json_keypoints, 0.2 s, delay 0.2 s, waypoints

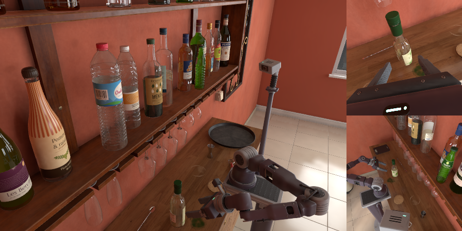R 231 269 166, 73 -13 -67, -17 -99 1, 81. Camera -49 928 964, 45 -77 -45, -86 -51 0
{"arm": {"points": [143.4, 283.8, 246.5, 239.5, 318.5, 165.8, 222.7, 218.6, 166.3]}}

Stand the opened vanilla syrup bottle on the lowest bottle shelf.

{"arm": {"points": [167.4, 278.9, 232.2, 266.3, 328.5, 152.2, 244.9, 200.3, 151.9]}}
